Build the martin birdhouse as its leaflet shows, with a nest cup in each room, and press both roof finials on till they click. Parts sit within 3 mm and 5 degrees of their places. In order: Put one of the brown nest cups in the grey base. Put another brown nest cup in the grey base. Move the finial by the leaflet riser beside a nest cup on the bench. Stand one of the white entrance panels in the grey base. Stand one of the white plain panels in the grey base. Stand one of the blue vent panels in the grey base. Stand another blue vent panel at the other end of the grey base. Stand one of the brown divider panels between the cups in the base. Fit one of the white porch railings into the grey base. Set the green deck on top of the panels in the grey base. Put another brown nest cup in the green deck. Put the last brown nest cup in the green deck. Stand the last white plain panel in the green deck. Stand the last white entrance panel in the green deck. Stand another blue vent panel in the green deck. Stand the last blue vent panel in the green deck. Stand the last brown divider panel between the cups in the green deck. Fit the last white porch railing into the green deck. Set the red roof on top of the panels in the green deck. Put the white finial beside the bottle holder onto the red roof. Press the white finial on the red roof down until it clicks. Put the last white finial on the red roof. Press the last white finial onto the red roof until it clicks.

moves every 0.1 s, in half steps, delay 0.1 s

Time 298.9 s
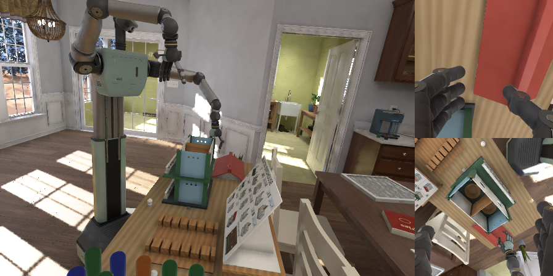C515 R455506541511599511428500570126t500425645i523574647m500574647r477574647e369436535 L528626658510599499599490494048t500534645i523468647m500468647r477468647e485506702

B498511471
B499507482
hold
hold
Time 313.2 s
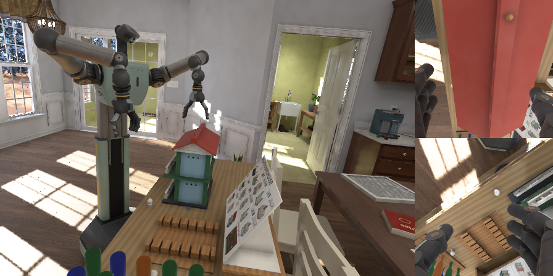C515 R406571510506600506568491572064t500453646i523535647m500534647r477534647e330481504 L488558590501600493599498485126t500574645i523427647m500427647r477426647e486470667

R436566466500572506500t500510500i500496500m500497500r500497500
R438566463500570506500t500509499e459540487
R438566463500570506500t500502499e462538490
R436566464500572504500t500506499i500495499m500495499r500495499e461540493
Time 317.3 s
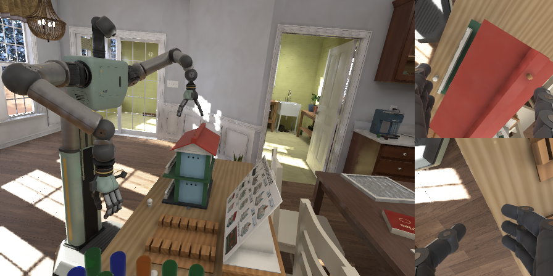C515 R422628441500600500591500459045t500468645i523531647m500531647r477531647e367514429 L477558606505600495592497539126t500576645i523426647m500426647r477426647e432470670

B518447570
B516451564
B514457556
B512463548
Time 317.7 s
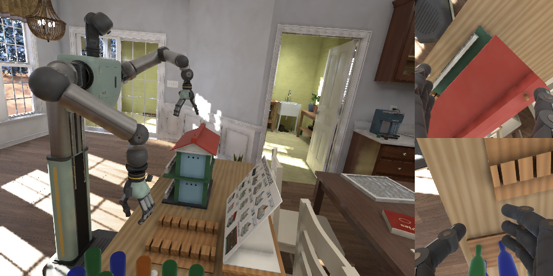C515 R450628437500600500598500479045t500468645i523531647m500531647r477531647e397514415 L471558610506600496582498557126t500576645i523426647m500426647r477426647e415470664

B509471538
B506478529
B503487518
B501495507
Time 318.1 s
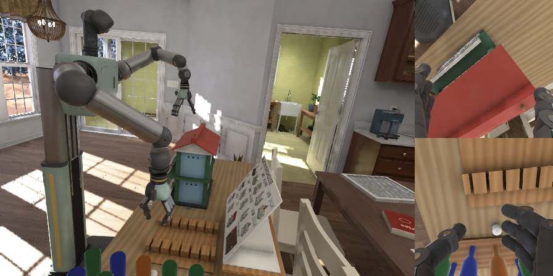C515 R466628438500600500599500489045t500468645i523531647m500531647r477531647e412514411 L467558612506600497575498566126t500576645i523426647m500426647r477426647e407470661

hold
hold
hold
hold
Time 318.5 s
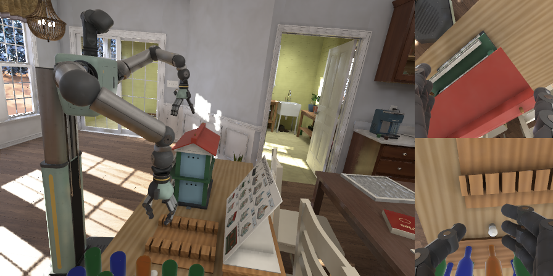C515 R466628438500600499600500490045t500468645i523531647m500531647r477531647e413514411 L467558613506600497575498566126t500576645i523426647m500426647r477426647e407470661

hold
hold
hold
hold
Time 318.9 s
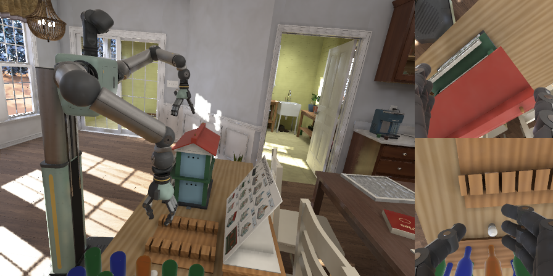C515 R466628438500600500599500490045t500468645i523531647m500531647r477531647e413514411 L467558612506600497575498566126t500576645i523426647m500426647r477426647e407470660

hold
R499512475e495518498
R502528442
R501546415
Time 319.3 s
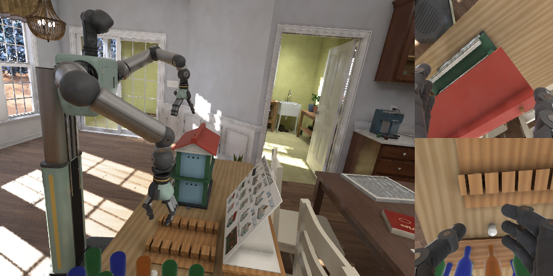C515 R467630434500600499599500490045t500468645i523531647m500531647r477531647e411516410 L467558613506600497575498566126t500576645i523426647m500426647r477426647e407470660

R503558403
R502568406
R503570422
R502560454
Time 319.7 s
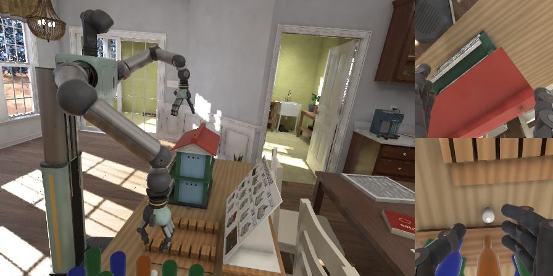C515 R468644414499600500599501490045t500468645i523531647m500531647r477531647e413523412 L467558612506600497575497566126t500576645i523426647m500426647r477426647e407470660

R500546483
R497524497
hold
hold
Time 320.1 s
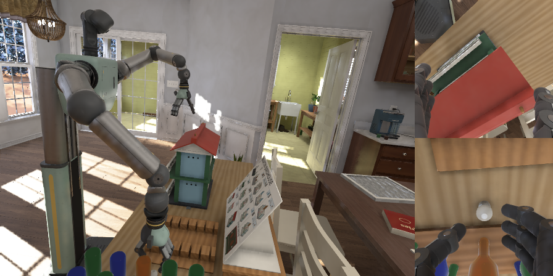C515 R468653410500600500599500490045t500468645i523531647m500531647r477531647e414528414 L467558613506600497575498566126t500576645i523426647m500426647r477426647e407470660

R499496503499500498500
hold
R499500503
R501518502e516510515
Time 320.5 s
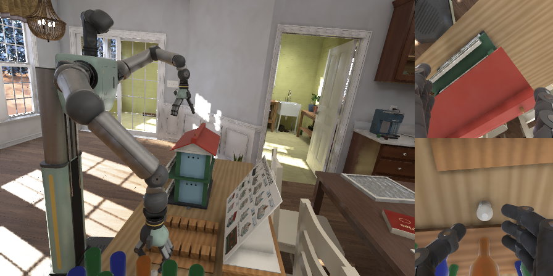C515 R468653410500600500599500490045t500468645i523531647m500531647r477531647e414528414 L467558612506600497575498566126t500576645i523426647m500426647r477426647e407470660

R501538502499498498500
R499548503
R497548503
R499540503
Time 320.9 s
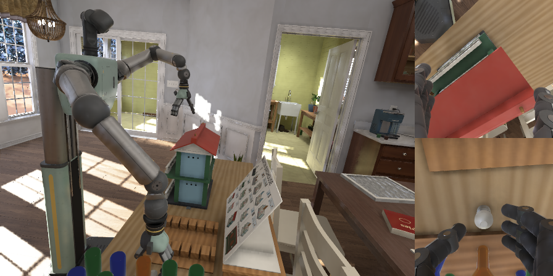C515 R468661410501600500600499491045t500468645i523531647m500531647r477531647e418534418 L467558613506600497575498566126t500576645i523426647m500426647r477426647e407470660

R498530501
R496516501
hold
hold
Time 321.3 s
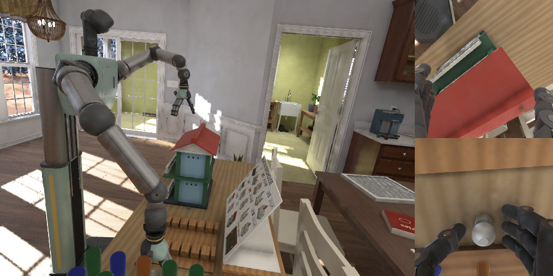C515 R468667410501600500600499491045t500468645i523531647m500531647r477531647e419537421 L467558612506600497575498566126t500576645i523426647m500426647r477426647e407470660

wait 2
Rt500502500i500498500m500498500r500498500
Rt500505500i500495500m500495500r500495500
Rt500508500i500491500m500491500r500491500
Rt500511500i500489500m500489500r500489500
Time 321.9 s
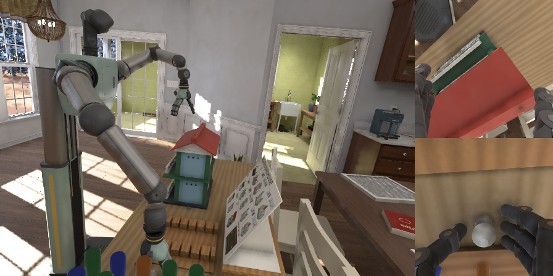C515 R468667410501600499600499491037t500471645i523527647m500526647r477526647e419537420 L467558613506600497575498566126t500576645i523426647m500426647r477426647e407470660

Rt500512500i500488500m500488500r500488500
Rt500512500i500488500m500488500r500488500
Rt500502499i500498499m500498499r500498499
Rt500506498i500498499m500497499r500498499
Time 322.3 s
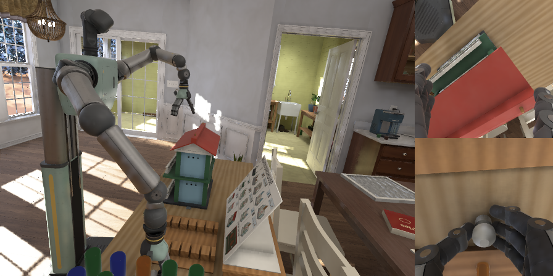C515 R468667410501600499600499491019t500481645i523514647m500517648r477514647e419537420 L467558613506600497575498566126t500576645i523426647m500426647r477426647e407470660

Rt500511495i500497498m500494497r500497498
R498498501t500513495i500494498m500491497r500495498
Ri500495498
Rt500511496i500496499m500488496r500496499
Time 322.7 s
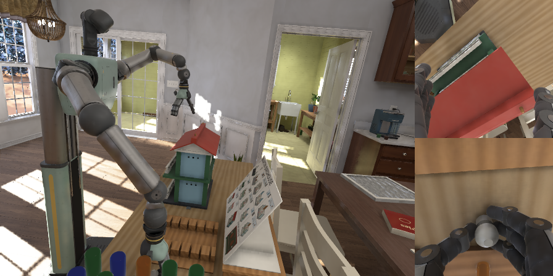C515 R468667410501600499600499491016t500485643i523511645m500518647r477511645e419537420 L467558613506600497575498566126t500576645i523426647m500426647r477426647e407470660

hold
Ri500498500m500487496
Rm500486496r500498500
R498494501i500499500
R500468500500498500500
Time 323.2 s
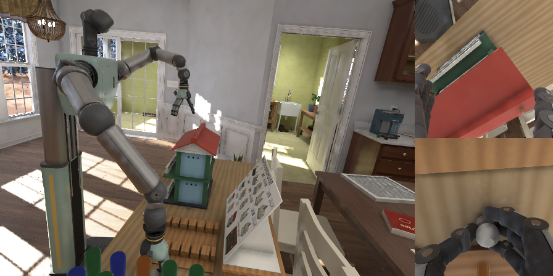C515 R468667410501600499600499491015t500486643i523508644m500519647r477508644e419537420 L467558613506600497575498566126t500576645i523426647m500426647r477426647e407470660

R500438504500494500500
R503414526501478502500t500509497i500499500m500485495r500499500
R507398549499462503500
R510396567499452503500
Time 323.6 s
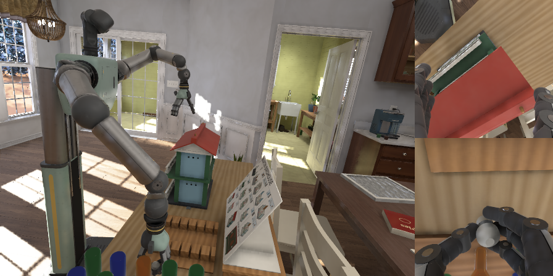C515 R469653414501600500600499502015t500486643i523508644m500519647r477507644e415525414 L467558612506600497575498566126t500576645i523426647m500426647r477426647e407470660

R512398579501444504500
R514402584501440504500t500510497i500499500m500484495
R514408584500438504500
R515410586501432504500
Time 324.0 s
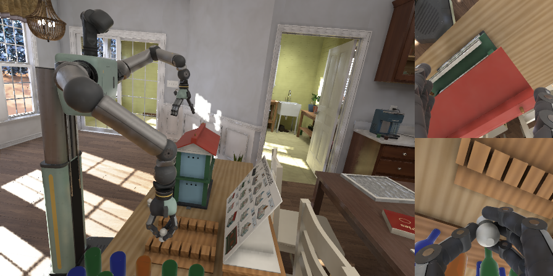C515 R472631430500600499590500543015t500486644i523507644m500519648r477507644e415515413 L467558613506600497575498566126t500576645i523426647m500426647r477426647e407470660

R514410591502428506500i500499500m500483494r500499500
R515414593502428506500e542456534
R515416593503426503500e541454536
R514420591503426503500e540454539
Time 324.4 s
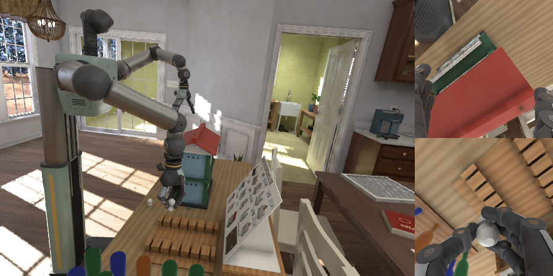C515 R476612449498600500555501584015t500486644i523506644m500519648r477506644e422506418 L467558612506600497575498566126t500576645i523426647m500426647r477426647e407470660

R512420590504428505500e543448548
R515420593504426505500
R514424591503426503500
R513424593505426502500
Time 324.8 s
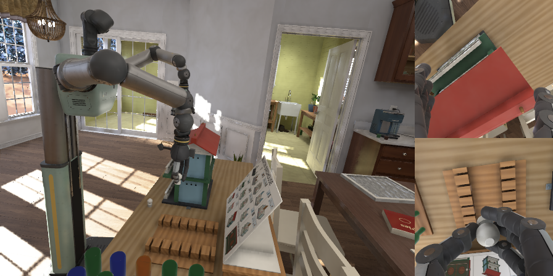C515 R479596469496600500502500600015t500486644i523506644m500519648r477506644e430495428 L467558613506600497575498566126t500576645i523426647m500426647r477426647e407470660

R514424595505426502500
R514424595505426502500e536446576
R515424599505426502500e531436584
R515426599505430502500e526442588
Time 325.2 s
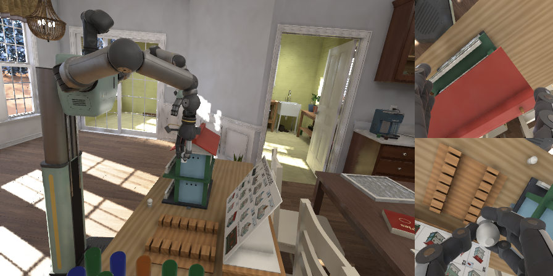C515 R482579489494600501448496585015t500486644i523506644m500519648r477506644e437483443 L467558613506600497575498566126t500576645i523426647m500426647r477426647e407470660

R516426601507432502500e521446592
R516428603507434502500t500509497m500482493e514442603
R514434603505438502500e510448609
R515440605505444502500e506462611
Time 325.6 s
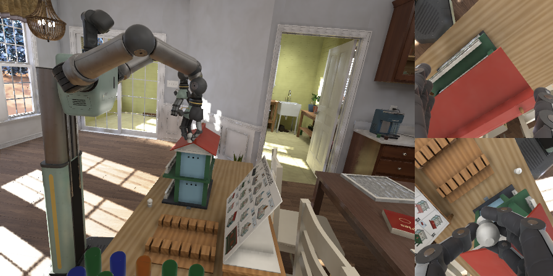C515 R487564511492600501413492549015t500486644i523506644m500519648r477506644e440471464 L467558613506600497575498566126t500576645i523426647m500426647r477426647e407470660

R515448605506448500500
R512474590504458500500
R508500567504470500500
R504526535504484500500t500509497
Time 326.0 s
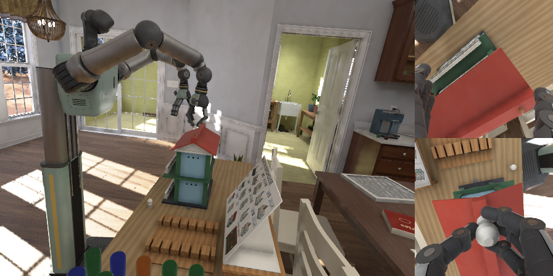C515 R490556533490600501402490515015t500486645i523506644m500518648r477506644e441468484 L467558613506600497575498566126t500576645i523426647m500426647r477426647e407470660

R501538508502492499500
R498528494
hold
hold
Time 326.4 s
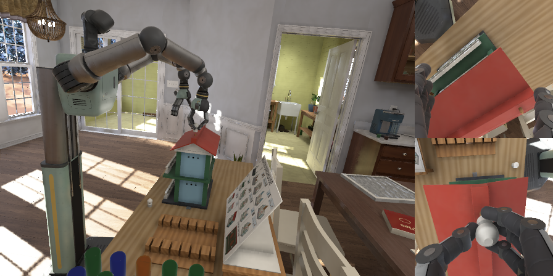C515 R491562535490599501401490509015t500485645i523506644m500518648r477506644e443471485 L467558613506600497575498566126t500576645i523426647m500426647r477426647e407470660

hold
hold
Rt500508497i500501500m500483494
R498500494
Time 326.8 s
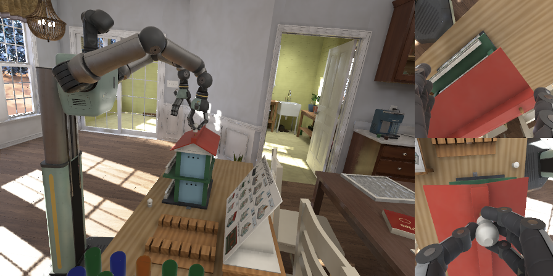C515 R491561536490600501401490510015t500485645i523506644m500518648r477506644e443471485 L467558613506600497575498566126t500576645i523426647m500426647r477426647e407470661

R499500492r500501500
R498498494
hold
hold
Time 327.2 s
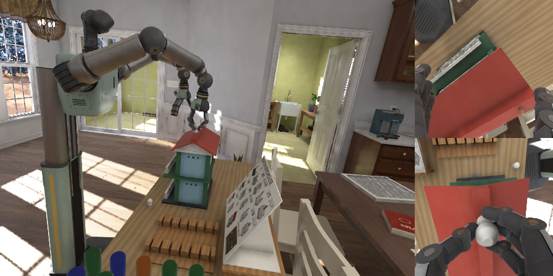C515 R491561535490600502401490510015t500485645i523507644m500518648r477507644e443471484 L467558613506600497575498566126t500576645i523426647m500426647r477426647e407470661

hold
R497502497t500509496i500499500m500482493r500499500
R499506496497500499500
R499510498495500498500
R497510499t500509497
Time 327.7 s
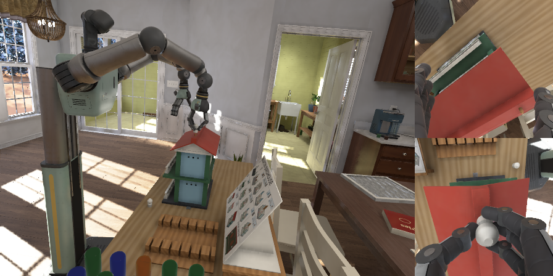C515 R491562535491600500401491510015t500485645i523506644m500518648r477506644e443471486 L467558613506600497575498566126t500576645i523426647m500426647r477426647e407470661

R496510500
R497510499
R497510497
R497510497
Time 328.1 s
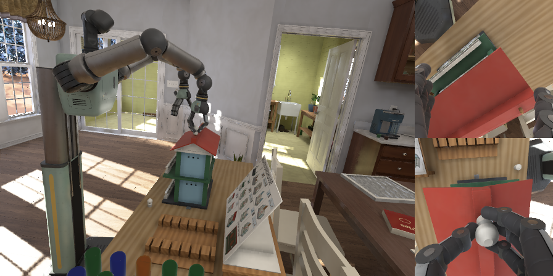C515 R491565535491600499401491510015t500485645i523506644m500518648r477506644e444473486 L467558613506600497575498566126t500576645i523426647m500426647r477426647e407470661

R497508497
R497506499
hold
R497498497t500508497m500483494
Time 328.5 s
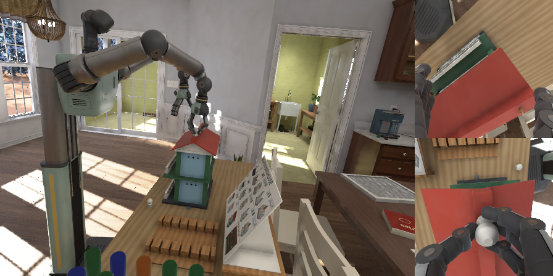C515 R491566535491600499401491510015t500485645i523506644m500518648r477506644e444473485 L467558613506600497575498566126t500576645i523426647m500426647r477426647e407470661

hold
R497498499
hold
hold
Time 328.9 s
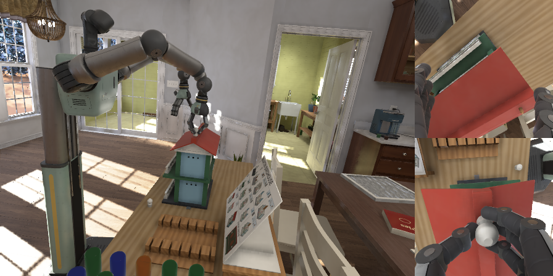C515 R491566535491600499401491510015t500485645i523506644m500518648r477506644e444473485 L467558613506600497575498566126t500576645i523426647m500426647r477426647e407470661

hold
Rt500505498m500489496
Rt500501499m500497499
Rt500499500m500501500
Ri500501500r500501500
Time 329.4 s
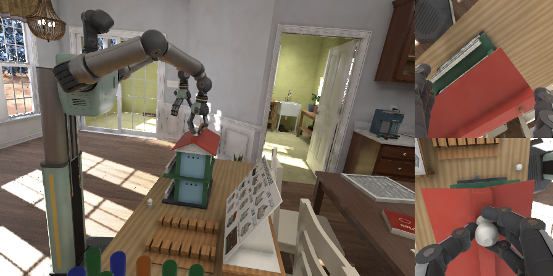C515 R491566535491600499401491510017t500484645i523506644m500518648r477506644e444473485 L467558613506600497575498566126t500576645i523426647m500426647r477426647e407470661

Rt500499500i500502500m500501500r500502500
Rt500499500m500501500
Rt500496500i500505500m500504500r500505500
Rt500492500i500511501m500507499r500511501
Rt500489500i500515502m500508499r500515502
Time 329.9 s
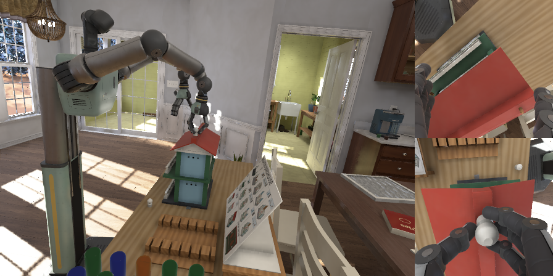C515 R491566535491600499401491510023t500481645i523509644m500522648r477509644e444473485 L467558613506600497575498566126t500576645i523426647m500426647r477426647e407470661

Ri500515502m500507499r500515502
Rm500503500r500511502
Ri500506501m500499500
hold
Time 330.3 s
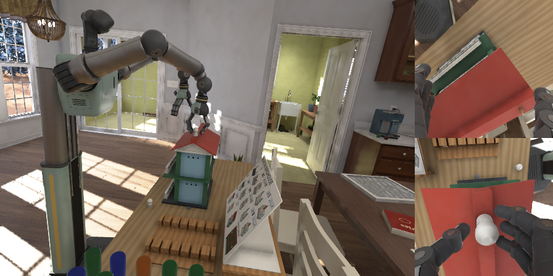C515 R491566535491600499401491510039t500472645i523524646m500529647r477525646e444473485 L467558613506600497575498566126t500576645i523426647m500426647r477426647e407470661

hold
Ri500501500
hold
Ri500501500
R497496497
hold
R497496499
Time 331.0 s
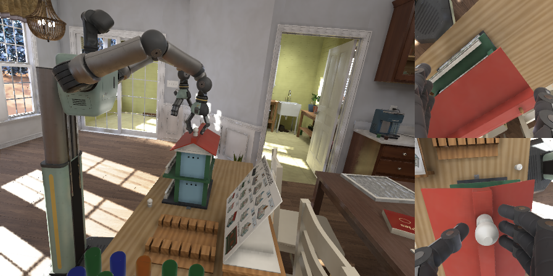C515 R491566535491600499401491510038t500471645i523527647m500527647r477526647e444473485 L467558613506600497575498566126t500576645i523426647m500426647r477426647e407470661

R497494499
R497486497
R497478497
R497468497
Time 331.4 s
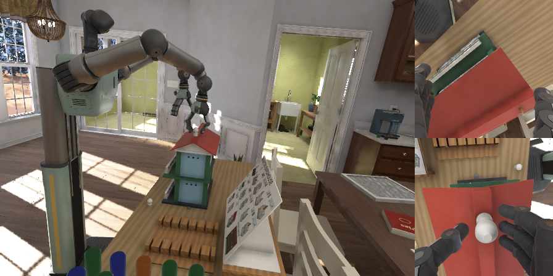C515 R491564535491600499401491510038t500471645i523527647m500527647r477526647e443472486 L467558613506600497575498566126t500576645i523426647m500426647r477426647e407470661

R497464497500502496500
R491472499500502487500
R489484500501500485500
R492490501502500489500
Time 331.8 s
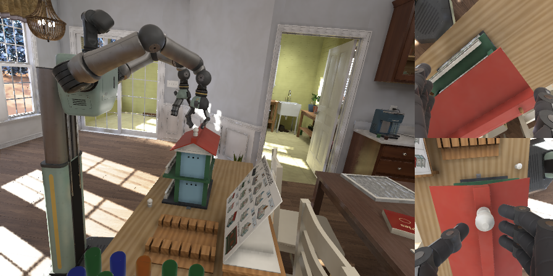C515 R490558535497600499401497510038t500471645i523527647m500527647r477526647e441468482 L467558613506600497575498566126t500576645i523426647m500426647r477426647e407470661

hold
hold
hold
Rt500503500i500498500m500497500r500497500
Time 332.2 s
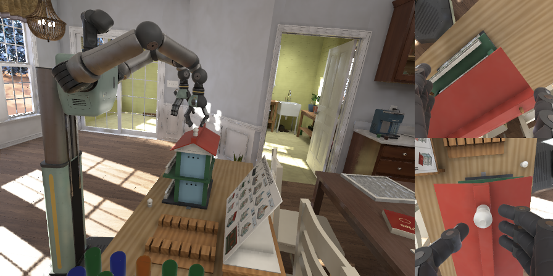C515 R490558536500600500401500511038t500471645i523527647m500527647r477526647e441467481 L467558613506600497575498566126t500576645i523426647m500426647r477426647e407470660

R499498496t500505500i500495500m500494500r500494500
R499496496t500505500
Rt500505500i500495500m500494500r500494500
Rt500505500i500495500m500494500r500494500
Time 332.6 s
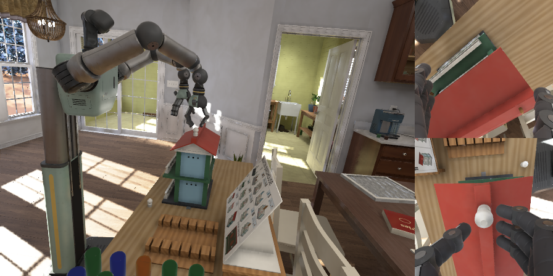C515 R490557536500600500401500511029t500475645i523523647m500522647r477521647e441467481 L467558613506600497575498566126t500576645i523426647m500426647r477426647e407470661

Rt500505500i500495500m500494500r500494500
Rt500505500i500495500m500494500r500494500
Rt500505500i500495500m500494500r500494500
Rt500505500i500495500m500494500r500494500
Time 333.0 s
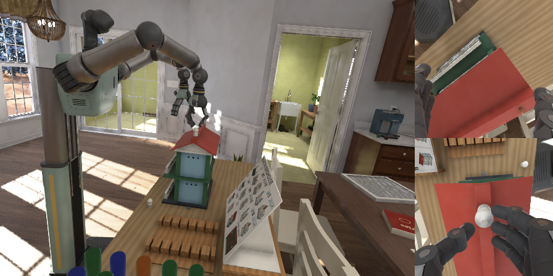C515 R490557536500600500401500511017t500481645i523517647m500515647r477515647e441467481 L467558613506600497575498566126t500576645i523426647m500426647r477426647e407470661

Rt500505500i500495500
R497500497t500505500i500495500
R497504497t500504499i500498500m500497499r500498499
R497508497t500501500m500500499r500500499
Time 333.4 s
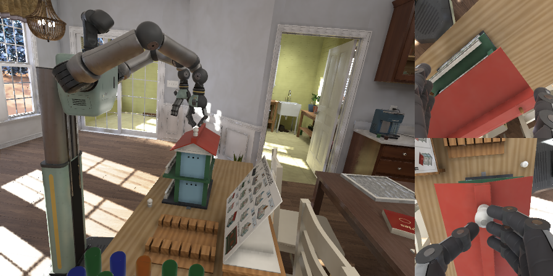C515 R490558535500600500401500511006t500486645i523512647m500510647r477510647e441468481 L467558613506600497575498566126t500576645i523426647m500426647r477426647e407470661

R497510497t500501500i500499500r500501500
R497510497t500501500m500501500r500501500
R497512499
R499514498
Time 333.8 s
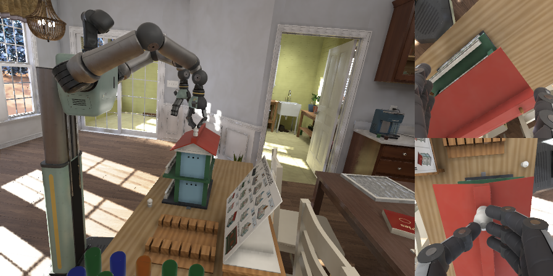C515 R490559535500600500401500511006t500487645i523511647m500511646r477510646e442469481 L467558613506600497575498566126t500576645i523426647m500426647r477426647e407470661

R499516496t500504498i500498499m500498500r500498499
R500520496t500505498
R500524496i500498499m500496499
R500528496
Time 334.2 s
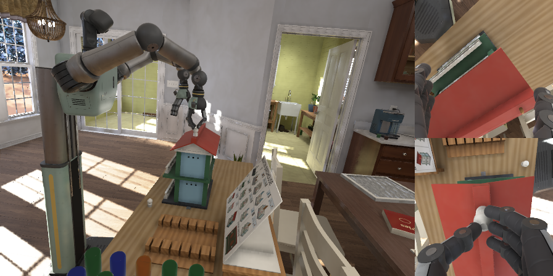C515 R490560536500600500401500511007t500488644i523509646m500513646r477509646e442469481 L466558613506600497575498566126t500576645i523426647m500426647r477426647e407470660

R501500497500500500500r500499500
hold
R499502498
hold
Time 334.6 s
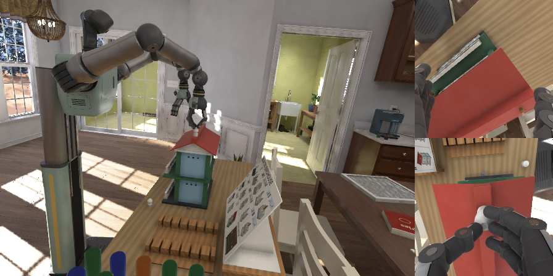C515 R490560535500600500401500511006t500490643i523509646m500514646r477508646e442469481 L467559613506600497575498566126t500576645i523426647m500426647r477426647e407470660

hold
hold
R497478497 L479518482500512500500t500498500i500501500m500501500r500501500
R497452492502498499500t500489505i500512504m500509503r500513504 L457540465501526497500t500495500i500505500m500505500r500505500
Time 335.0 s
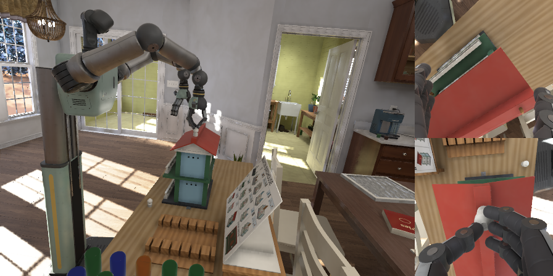C515 R490560535500600500401500511004t500490643i523509646m500512646r477508646e441468481 L467559613506600497576498565126t500576645i523426647m500426647r477426647e407471661

R495434470508496499500t500459508i500535506m500532505r500535506 L438560446503542497500t500492500i500508500m500508500r500508500
R489436440515494501500t500439503i500552503m500551503r500559502 L430570432502556495500t500490499i500510499m500510499r500510499
R487450413522492501500t500443497i500544500m500545500r500545500 L431576423502566495500t500491499i500510499m500510499r500510499e538518475
R488470402521490499500t500463493i500532495m500532496r500532495 L439578420504570494500t500492499i500510499m500510499r500510499
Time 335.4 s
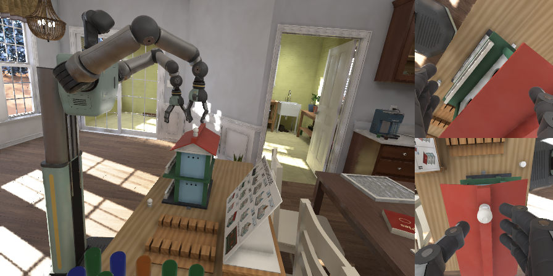C515 R489547528500600508400500507078t500451652i523547652m500547652r477549652e436463464 L454573601508600496593494535112t500566646i523436647m500436647r477436647e412475659

R491484418516492498500i500520495m500520495r500517495 L447580419504572494500t500493500i500510500m500510500r500510500
R494492449511496500500t500492497 L455578423504572494500t500493500i500511500m500511500r500511500
R497496480m500506498 L459578430506574493500t500493499i500511500m500512500r500512500e570532430
L464574432505574492500t500493499i500512500m500512500r500512500e567536420
